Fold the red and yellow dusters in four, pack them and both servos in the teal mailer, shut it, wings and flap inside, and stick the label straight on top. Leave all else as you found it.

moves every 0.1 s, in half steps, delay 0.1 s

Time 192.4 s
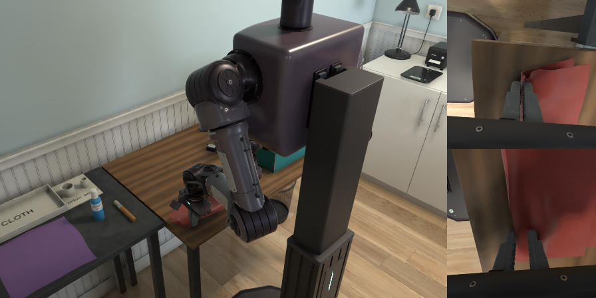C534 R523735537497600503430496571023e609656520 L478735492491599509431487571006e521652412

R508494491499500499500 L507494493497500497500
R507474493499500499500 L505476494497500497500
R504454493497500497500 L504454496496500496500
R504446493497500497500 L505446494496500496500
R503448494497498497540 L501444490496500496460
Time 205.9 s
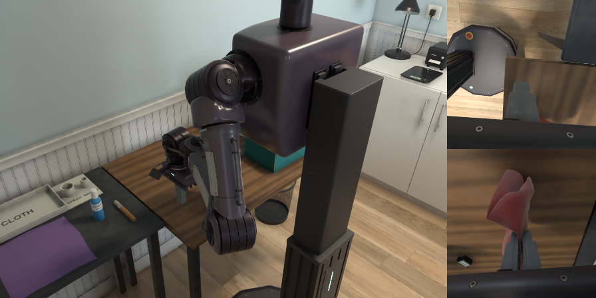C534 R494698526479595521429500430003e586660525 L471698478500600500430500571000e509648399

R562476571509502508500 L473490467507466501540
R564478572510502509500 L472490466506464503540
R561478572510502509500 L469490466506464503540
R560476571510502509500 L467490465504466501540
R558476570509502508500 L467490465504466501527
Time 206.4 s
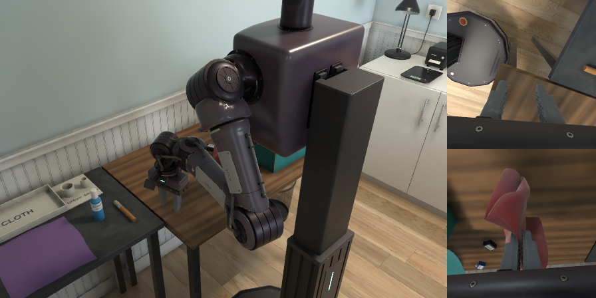C534 R509692545472591530427500431003e606654537 L463695470498600506411496546045e524646403

R558476570509500508500 L467490465507464501500
R560478568510502509500e587368607 L469490463507466501500e523508537
R562480571510502509500e584348586 L469490463504466501500e510510531
R560484568507500507500e568348559 L467490465504466501500e507510534
R558486567507500507500 L466490463506466503500e501510534
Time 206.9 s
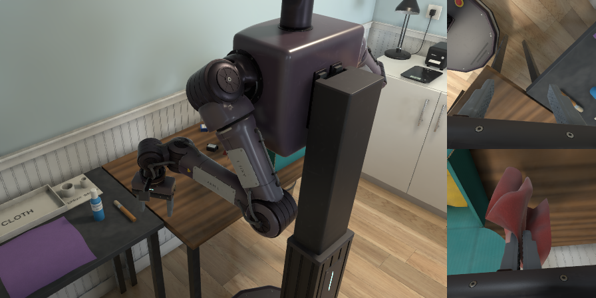C534 R526687565465586538426500433003e629624561 L454693460495599511401493514072e532648414

R557494566506500505500 L466492463506464503500e490514526
R556506563503500503500 L466492463506464500500e484516521
R555514561 L467492462506466500500e484514521
R553520557 L467492462507466501500
R552526553499500499500 L466490463506466503500
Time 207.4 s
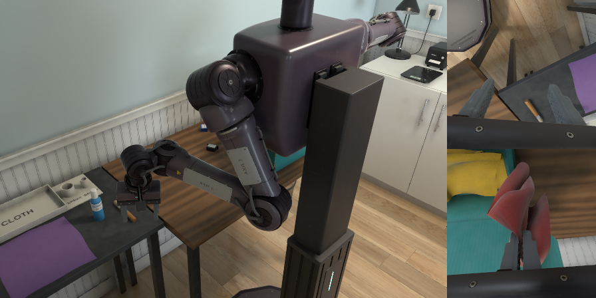C534 R541687583462583541426500432003e635590569 L445690450490598514402493480072e530652422

R547534546494500495500 L466490463504466501500
R543540539493500490500 L466490460504466501500
R537542537491500489500 L467490462507466501500
R535546532488502489500 L467490462507464501500
R535548532487502488500 L466490463506464500500
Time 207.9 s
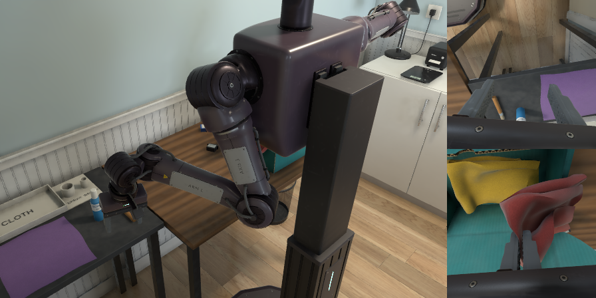C534 R554697596467587536426500432003e635585570 L436687441483597516414494449072e524655428

R534548531487500488500 L464490462504466501500e464508492
R534548531487500488500 L466492460504466501500
R534548531487500488500 L467490462507466501500
R535548530488500486500 L467490462507466501500e469508510
R532544527490500488500 L467490462507466501500e471508517
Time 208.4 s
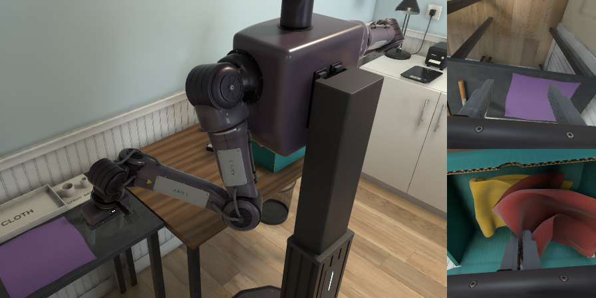C534 R563711606477594524426500433003e635599568 L426685431478596515437497423072e515658427

R527540524491500492500 L469492463504468501500e474508517
R522538517493500493500 L481496477503480500500
R520536513494500495500 L495498490
R519534512496500496500
R516532512498500496536
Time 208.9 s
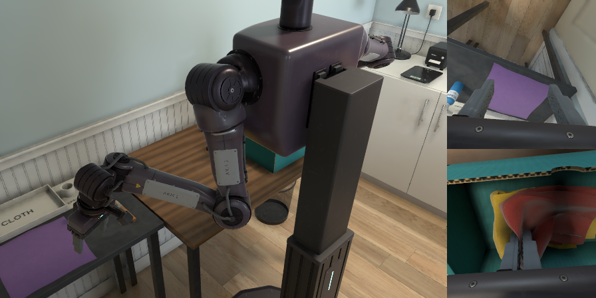C534 R570723612485598516426500433003e631611567 L420683424474596514455501411072e510659430

R512518508
R504502504
R503496500500500500500
hold
R500498497
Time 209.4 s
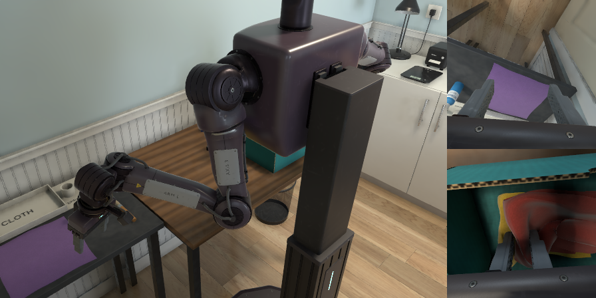C534 R573728615487598515426500433027e630615567 L420683424474596513455500411072e510659430

hold
hold
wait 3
R498496496 L498502496
hold
hold
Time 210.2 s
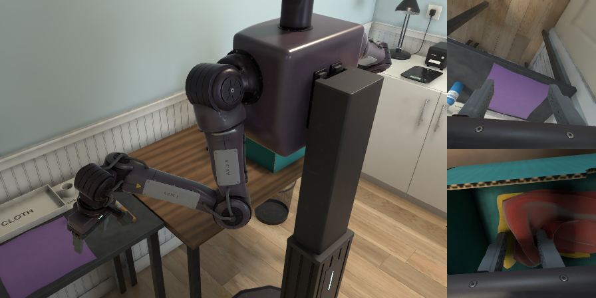C534 R572727615487598515426500433039e630615567 L420683424474596513455500411072e510659430

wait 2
R501498499
R503496500
R504490498
R507464495503500503500
R507436493506500505500
R507422490507500507500
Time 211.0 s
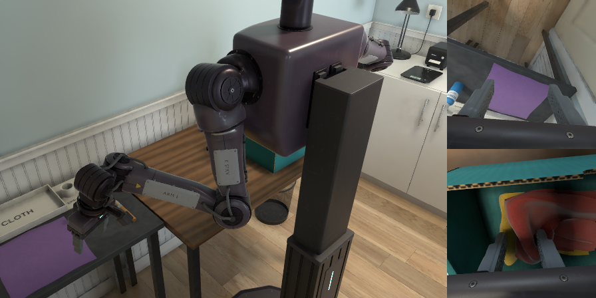C534 R573724615486598515426500433039e631611567 L420683424474596513455500411072e509659430

R507422487507500507460
R499430480506500505500
R489442468504500504500
R475460447
R463474431501500501500
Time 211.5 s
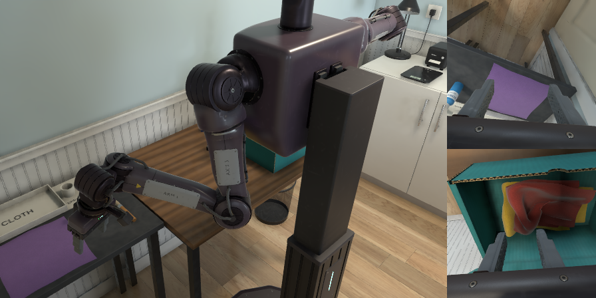C534 R574705610481596521426500433039e635585570 L420683424474596513455500411072e509659430

R458484421
R455486418
R454488417
R451488417
R451488417
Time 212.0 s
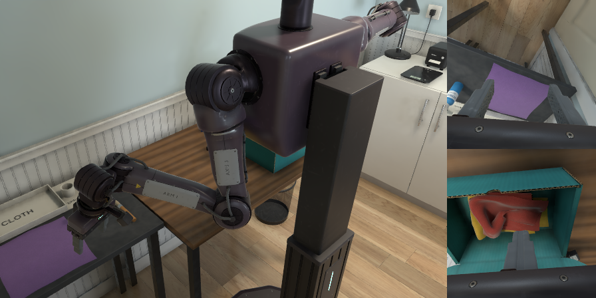C534 R562700589481596522426500433000e635585570 L420683424474596513455500411072e509659430

R456488424
R474492452
hold
hold
hold
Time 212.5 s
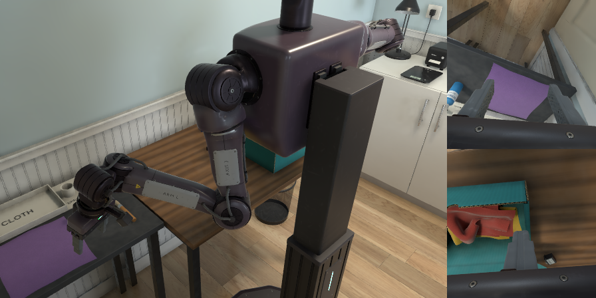C534 R553698574481596522426500433000e635597568 L420683423474596514455500411072e509659430

hold
hold
R501500499
R501502499
hold
hold
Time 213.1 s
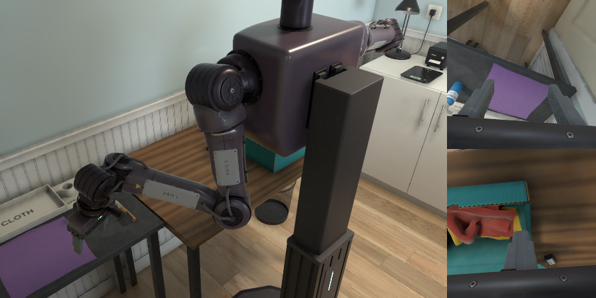C534 R553698574481596522426500433000e635597568 L420683424474596514455500411072e509659430

hold
R521506533497500494540
R541512570495500487540
R546514586497500486540
R546516586495502485540
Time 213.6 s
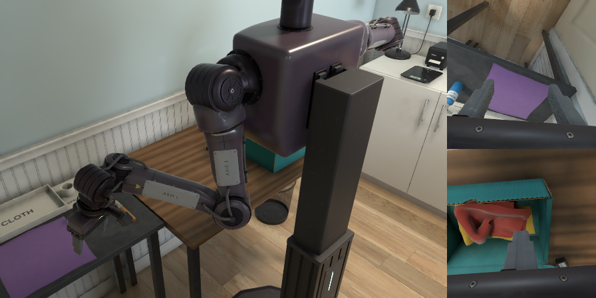C534 R559700584486597520426503433000e635596569 L420683423474596514455501411072e509659430

R546516583495502485540
R544518579497500486540
R537528569497500486527
R528542558498502487500
R520554546501502487500
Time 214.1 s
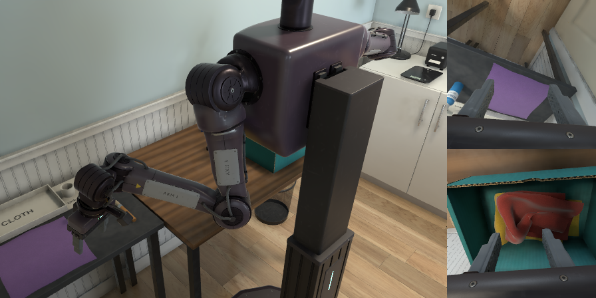C534 R570707606499599515426510433054e633604569 L420683424474596514455500411072e509659430

R513558533501500490500
R506538517501500493500
hold
hold
hold
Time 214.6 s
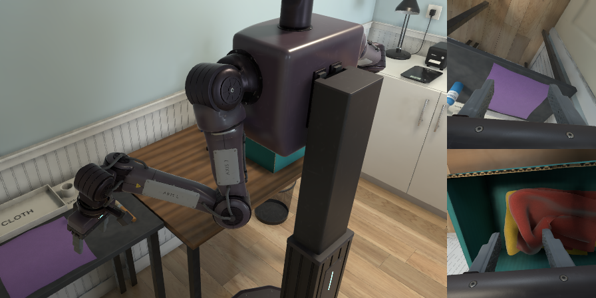C534 R572717613506599515427515433054e627616568 L420683424474596513455500411072e509659430

hold
hold
hold
R500498500
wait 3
R501516496501500501489
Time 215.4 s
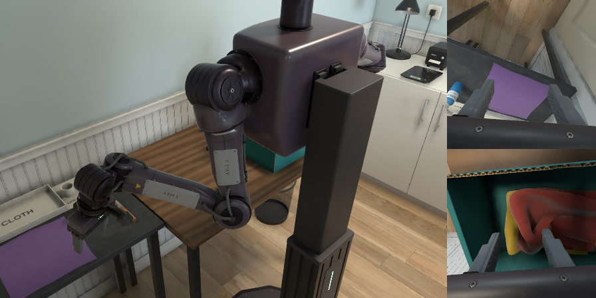C534 R572717613506599516427515433054e627616568 L420683424474596513455500411072e509659430

R505534494
R505540494500500500500
R503538497
R500536497
R500532497
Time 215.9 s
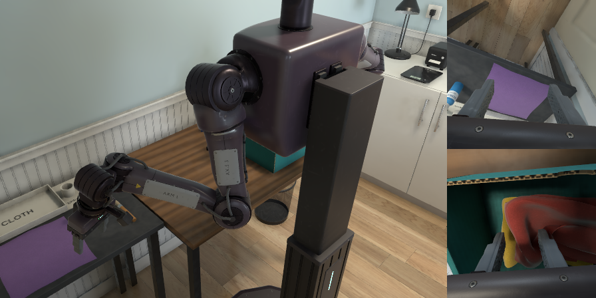C534 R573725613506599516427515434043e626620567 L420683424474596513455500411072e509659430

R500518497
hold
hold
R501498499500500500460
R500498500500500500460
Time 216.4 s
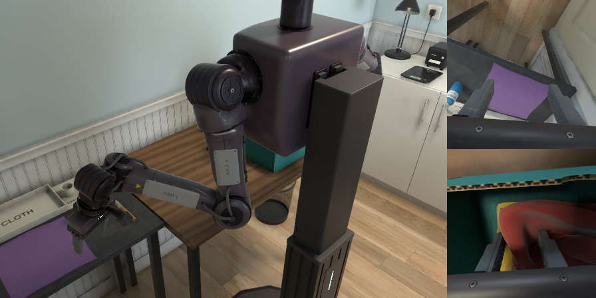C534 R573730612506599516427515433043e624623566 L420683424474596513455500411072e509659430

R499498499500500500460
hold
hold
hold
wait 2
R501498499500500500460
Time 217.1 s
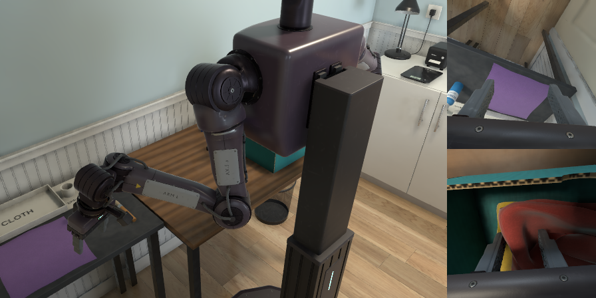C534 R573730612506599516427515433039e624623566 L420683424474596513455500411072e509659430

hold
hold
hold
hold
hold
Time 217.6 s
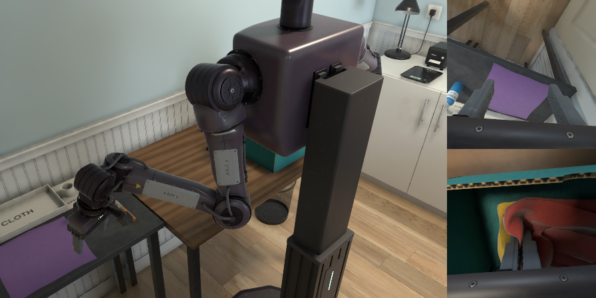C534 R573730612506599516427515433003e624623566 L420683424474596513455500411072e509659430

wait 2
R495478490
R491458483
R486448477497500503500
R483448471495500506500
R480446468495500506500
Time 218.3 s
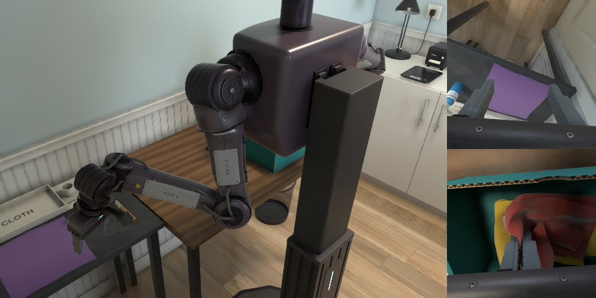C534 R571721609504599515427513433003e626619567 L420683424474596513455500411072e509659430

R480448468495500506500
R489468479496500504500
R497490492
hold
hold
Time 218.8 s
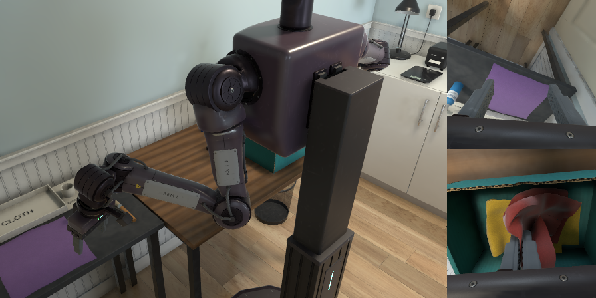C534 R567713604501599511426508433003e629614568 L420683424474596514455500411072e509659430

hold
R491472486500500503500
R479446475497500506500
R473438470497500506500
R470440470497500506500
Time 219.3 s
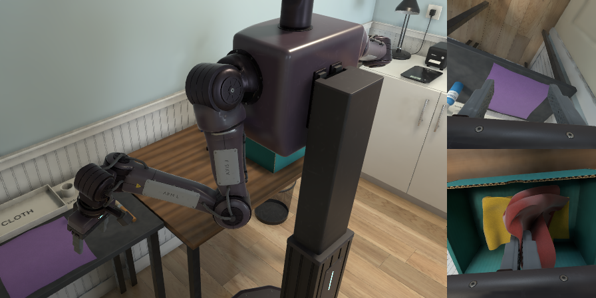C534 R564706601498599511426506433003e630611568 L420683424474596513455500411072e509659430

R467446467496500504500
R465452465496500504500
R460458461e485506511
R460464461497500503500e481504515
R473478476
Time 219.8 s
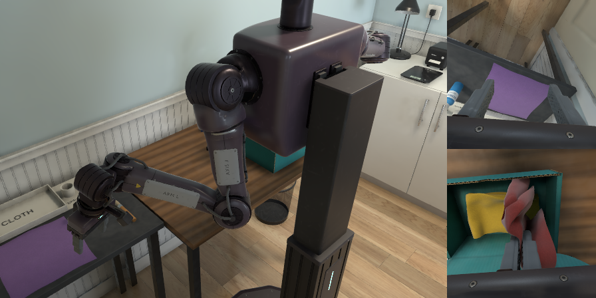C534 R554692591494599508426501433003e629608570 L420683424474596513455500411072e509659430

R493492490
hold
hold
hold
hold
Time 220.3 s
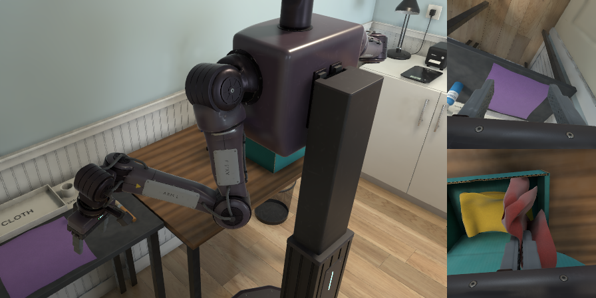C534 R552691590494600508426500433003e628609571 L420683424474596513455500411072e509659430

hold
hold
hold
hold
hold
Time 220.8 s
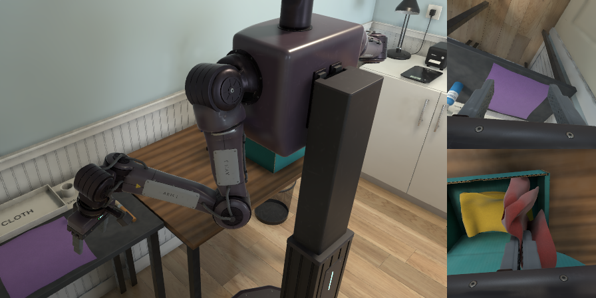C534 R552691590494600508426500433003e628609571 L420683424474596513455500411072e509659430

hold
hold
hold
hold
hold
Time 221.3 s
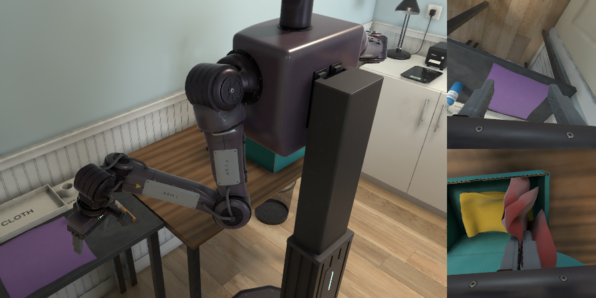C534 R552691590494600508426500433003e628609571 L420683424474596513455500411072e509659430

hold
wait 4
R503498500507500510500
R506498500519500518500
R504496498522500520500
R504494498521500522500
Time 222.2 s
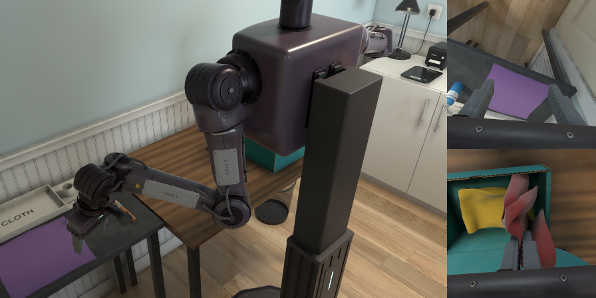C534 R553691590488598514426501433003e632601570 L420683424474596513455500411072e509659430

R503494500521500522500
R503494500524500522500
R503494500524500522500
R506494500521500519500
R506494500513500512500
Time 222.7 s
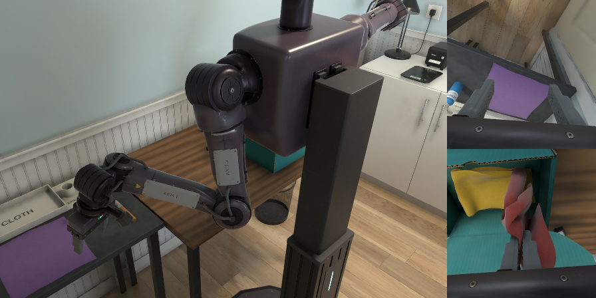C534 R553690590470589534426500433003e634578570 L420683424474596513455500411072e509659430

hold
hold
hold
hold
hold
